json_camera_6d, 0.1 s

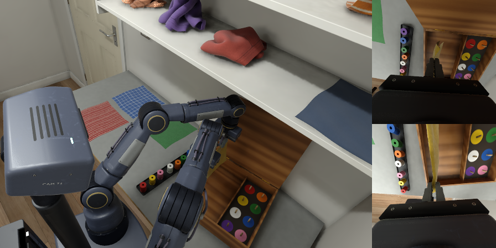R 60 179 960, -11 70 70, 80 48 -36, 8. L 161 89 1063, -10 71 70, 80 48 -36, 2. Base. Camera 1835, 10 -70 -70
{"right": {"position": [0.060, 0.179, 0.960], "rotation": [0.595, -0.523, 0.610, 0.797, 0.484, -0.362], "gripper": 0.008}, "left": {"position": [0.161, 0.089, 1.063], "rotation": [0.588, -0.523, 0.617, 0.802, 0.476, -0.361], "gripper": 0.002}, "base": [0.000, 0.000, 0.000]}

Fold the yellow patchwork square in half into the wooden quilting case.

{"right": {"position": [0.058, 0.178, 0.961], "rotation": [0.595, -0.523, 0.611, 0.797, 0.482, -0.364], "gripper": 0.006}, "left": {"position": [0.160, 0.088, 1.065], "rotation": [0.589, -0.523, 0.617, 0.802, 0.474, -0.364], "gripper": 0.003}, "base": [0.000, 0.000, 0.000]}
